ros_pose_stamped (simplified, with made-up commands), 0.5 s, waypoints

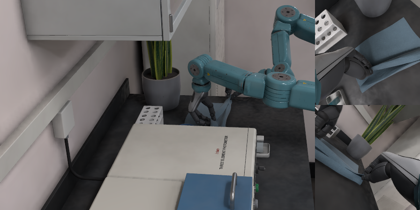R 622 -131 41, 54 -13 -83, 81 -20 56, 0, tips 14 39 125, 19 49 125, 4 50 127. L 673 48 27, -58 -16 -80, -80 -4 59, 0, tips 15 -41 123, 21 -56 125, 4 -57 124. Camera 489 1709 872, 20 -88 -42, -98 -19 -6
right_pose: {position: {x: 0.6217, y: -0.1310, z: 0.0412}, orientation: {x: 0.752, y: 0.591, z: 0.179, w: 0.230}}
right_gripper: {position: 0.0000}
right_thumb: {thumb_x: 0.0141, thumb_y: 0.0390, thumb_z: 0.1253}
right_index: {index_x: 0.0193, index_y: 0.0488, index_z: 0.1250}
right_middle: {middle_x: 0.0044, middle_y: 0.0500, middle_z: 0.1265}
left_pose: {position: {x: 0.6727, y: 0.0479, z: 0.0266}, orientation: {x: 0.701, y: -0.638, z: -0.172, w: 0.268}}
left_gripper: {position: 0.0002}
left_thumb: {thumb_x: 0.0153, thumb_y: -0.0411, thumb_z: 0.1229}
left_index: {index_x: 0.0208, index_y: -0.0558, index_z: 0.1246}
left_middle: {middle_x: 0.0040, middle_y: -0.0568, middle_z: 0.1240}

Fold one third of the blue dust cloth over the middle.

right_pose: {position: {x: 0.6261, y: -0.1316, z: 0.0624}, orientation: {x: 0.768, y: 0.609, z: 0.133, w: 0.148}}
right_thumb: {thumb_x: 0.0168, thumb_y: 0.0569, thumb_z: 0.1189}
right_index: {index_x: 0.0194, index_y: 0.0382, index_z: 0.1203}
right_middle: {middle_x: 0.0049, middle_y: 0.0422, middle_z: 0.1223}
left_pose: {position: {x: 0.6588, y: 0.0475, z: 0.0462}, orientation: {x: 0.703, y: -0.643, z: -0.170, w: 0.251}}
left_gripper: {position: 0.0000}
left_thumb: {thumb_x: 0.0165, thumb_y: -0.0491, thumb_z: 0.1197}
left_index: {index_x: 0.0204, index_y: -0.0498, index_z: 0.1224}
left_middle: {middle_x: 0.0041, middle_y: -0.0558, middle_z: 0.1240}
